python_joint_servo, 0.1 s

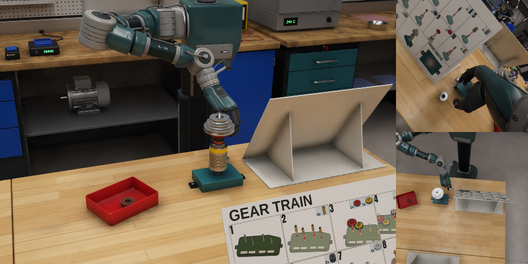R joints 101 44 -116 133 44 -58 77, 432 -28 981, 2 -1 -100, 88 48 1, 44, tips 15 18 124, 24 76 125, 6 77 125, -10 40 66, -22 39 60. Torso joints 736. Base. Camera 1736 -421 1583, -89 21 -41, 22 97 1
arm.servo_j([1.767, 0.773, -2.017, 2.329, 0.776, -1.012, 1.341])
arm.gripper.move(0.044)
arm.move_thumb(0.015, 0.018, 0.124)
arm.move_index(0.024, 0.076, 0.125)
arm.move_middle(0.006, 0.077, 0.125)
arm.move_ring(-0.010, 0.040, 0.066)
arm.move_little(-0.022, 0.039, 0.060)
torso.move(0.736)
base.move(0.000, 0.000, 0.000)

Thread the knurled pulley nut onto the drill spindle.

arm.servo_j([1.677, 0.754, -2.049, 2.310, 0.651, -1.006, 1.388])
arm.gripper.move(0.045)
arm.move_thumb(0.015, 0.016, 0.124)
arm.move_index(0.024, 0.077, 0.126)
arm.move_little(-0.021, 0.039, 0.060)
